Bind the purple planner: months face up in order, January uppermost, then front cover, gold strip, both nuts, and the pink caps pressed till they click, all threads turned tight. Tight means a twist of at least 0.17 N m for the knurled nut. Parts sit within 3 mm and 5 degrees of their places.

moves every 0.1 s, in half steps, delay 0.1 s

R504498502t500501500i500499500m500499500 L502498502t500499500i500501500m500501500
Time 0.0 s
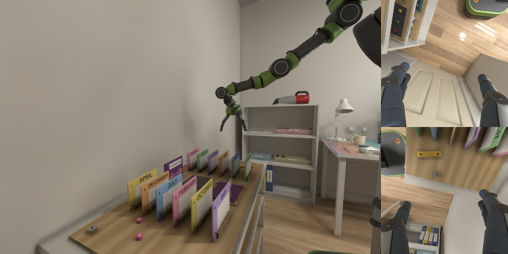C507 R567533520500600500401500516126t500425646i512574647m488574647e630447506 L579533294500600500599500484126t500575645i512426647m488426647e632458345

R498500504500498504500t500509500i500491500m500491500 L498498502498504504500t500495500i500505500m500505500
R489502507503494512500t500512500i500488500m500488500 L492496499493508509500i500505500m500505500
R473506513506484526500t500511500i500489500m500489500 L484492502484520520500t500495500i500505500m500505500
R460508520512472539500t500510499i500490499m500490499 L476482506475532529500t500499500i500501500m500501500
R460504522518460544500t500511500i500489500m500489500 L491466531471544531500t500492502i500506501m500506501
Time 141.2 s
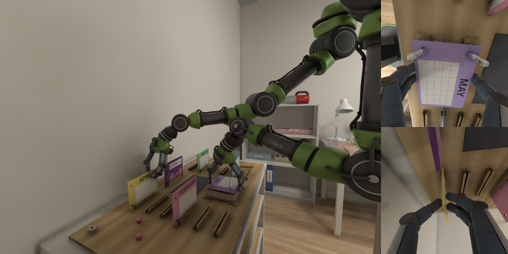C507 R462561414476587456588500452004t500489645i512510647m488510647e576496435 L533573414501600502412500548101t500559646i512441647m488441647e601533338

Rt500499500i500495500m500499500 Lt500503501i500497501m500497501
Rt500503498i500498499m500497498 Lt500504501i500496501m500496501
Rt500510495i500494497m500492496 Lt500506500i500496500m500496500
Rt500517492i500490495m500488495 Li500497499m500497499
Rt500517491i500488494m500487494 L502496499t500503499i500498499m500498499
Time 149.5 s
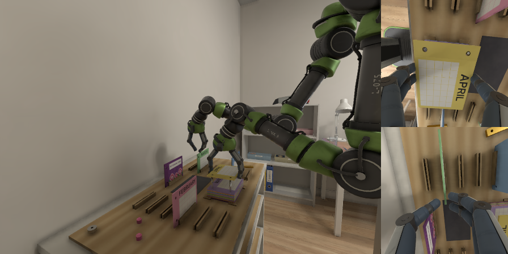C507 R510551471507599512588500453014t500484645i512515646m488516647e603520445 L533561414501600499412501547099t500558646i512442647m488441647e598534342

hold
hold
hold
R502510499 L502508499
R503524501 L502520499
R503546501 L502538499
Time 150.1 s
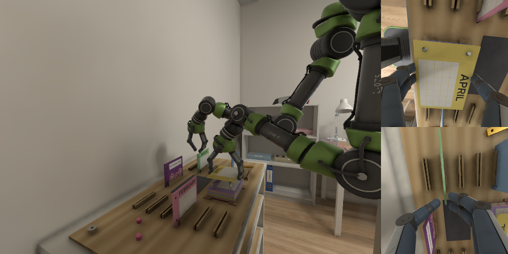C507 R510552471507599512588500453014t500484645i512515646m488516647e603520445 L533563414501600499412501547099t500558646i512442647m488441647e599534341

R503560501t500503500i500496500m500495500 L502550499
R503558501t500504500i500495500 L502548499
R503546501m500494500 L502538499t500486501i500512501m500510501
R503526501t500504501i500495500m500494500 L502520499t500495501i500504501m500503501
Rt500504501i500495500m500494500 Lt500501500i500499500m500499500
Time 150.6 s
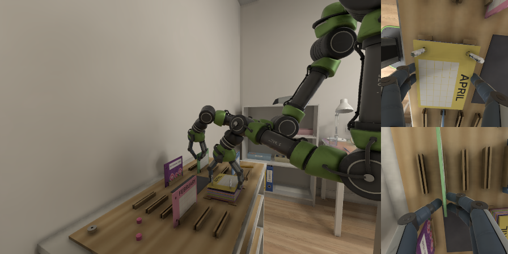C507 R510563471507599512588499453006t500487645i512511647m488511647e606522445 L533572414501600499412501547100t500558646i512441647m488441647e600533340

Rt500504500i500495500m500494500 Lt500502500i500498500m500498500
R502498499t500501499i500499500m500498499 Lt500503500i500497500m500497500
Rt500507496i500496498m500494497 Lt500504500i500496500m500496500
Rt500514493i500491495m500490494 Lt500507500i500495500m500495500
Rt500517491i500488494m500487493
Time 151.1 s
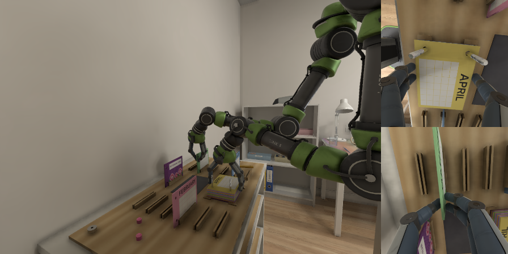C507 R510564471507599512588500453000t500490645i512507646m488507647e606522445 L533572414501600499412501547109t500563646i512437647m488437647e600533339

Rt500516492
hold
L502496499
L502490499
L503478501
L502458504501500502500
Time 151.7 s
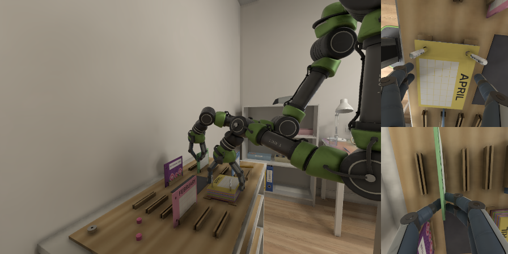C507 R510564471507599512588500453000t500491644i512507646m488507646e606522445 L533572414501600499412501547117t500568646i512434647m488434647e600533339

R502496499 L502440505502502505500
R502484499 L507436515504506514500
R501464497498502501500 L513444525508510523500
R495434489495502498500 L516458535509512529500
R489408476490502493500 L517466538511512533500
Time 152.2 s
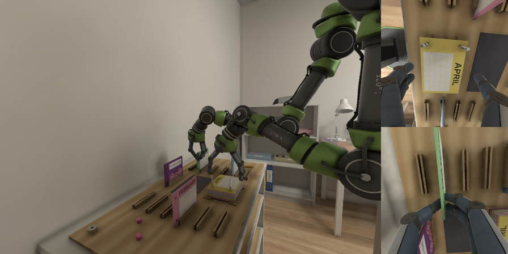C507 R510561471507599512588500453000t500491644i512507646m488506646e606522445 L534561417494600502413494550117t500568646i512434647m488434647e600534340

R480388461483504486500 L516468539511512533500
R474384448476504480500 L516470539513512534500
R469388437469506477500 L510470535512512532500
R472400434467506476500 L502468534511512533500
R479424435465506472500 L490464531511512533500
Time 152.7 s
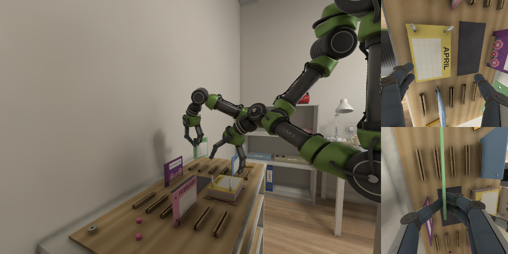C507 R505540463517599498586485451000t500491644i512507646m488506646e592512446 L536554425471595512423469555117t500568646i512434647m488434647e602533335

R487452438463506473500 L479462527511512534500
R494480443463506471500 L470460525511512534500
R497496446463506471500t500514493i500487493m500489495 L464458523511514533500
R500506447463506471500 L462458522511514533500
R502510446463506473500 L459458521512512532500
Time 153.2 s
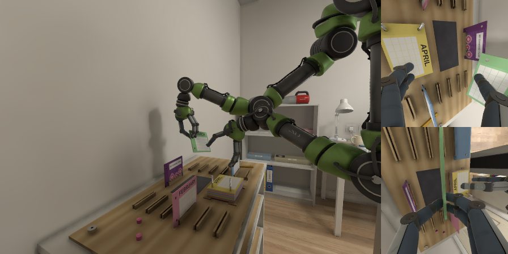C507 R502530449536589472577455456000t500491644i512507646m488506646e578498447 L531546432450584522438448559117t500568646i512434647m488434647e602533333

R503510453467506476500 L459458521513512534500
R503506459473506479500 L462460522512512532500
R503502472481504487500 L467464519509510529500
L474472514508508523500
R502500495495502498500 L483480510506506517500
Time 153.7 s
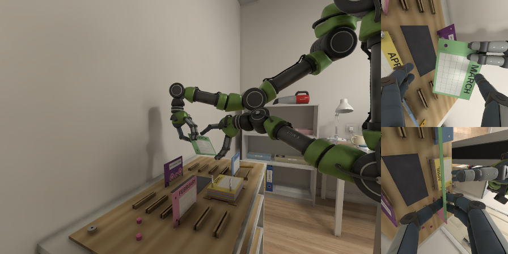C507 R503532439549572452566433466000t500491644i512507646m488506646e572490449 L522537437435568534458431558117t500568646i512434647m488434647e603533333

L492488506
hold
L500496500
hold
hold
hold
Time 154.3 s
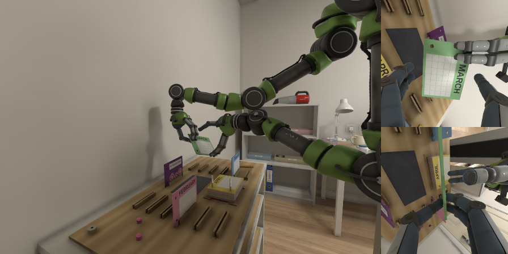C507 R502532438549571449565431467000t500491644i512507646m488506646e572489449 L519534438431562537465426558117t500568646i512434647m488434647e603533333

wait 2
L497502503500502500500
L491506504497506499500
L480514509497508497500
L473518512496510495500
L474518514
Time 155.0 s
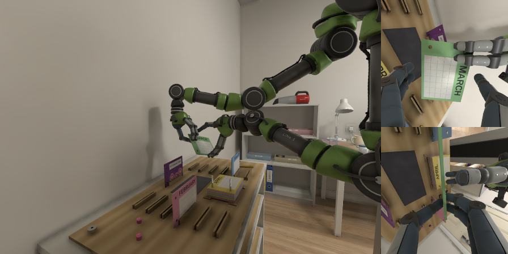C507 R502532438549571449565431467000t500491644i512507646m488506646e572490449 L516536439433563538466428560117t500568646i512434647m488434647e603533334

L479516512
L490510507
hold
hold
L502498499t500497500i500503500m500503500
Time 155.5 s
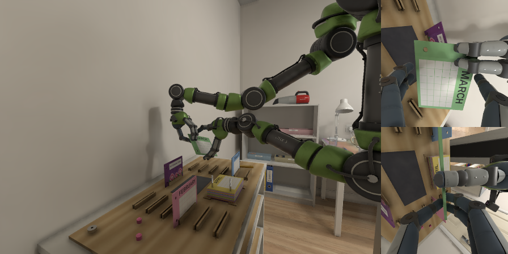C507 R502532438549571449565431467000t500491644i512507646m488506646e572490449 L513538441435565539466428561117t500568646i512434647m488434647e601533337

Lt500489500i500511500m500511500
Li500511500
Lt500490499i500509499m500509499
Lt500499501i500501501m500500501
Lt500491502i500506502m500505502
Lt500484502i500512502m500512502
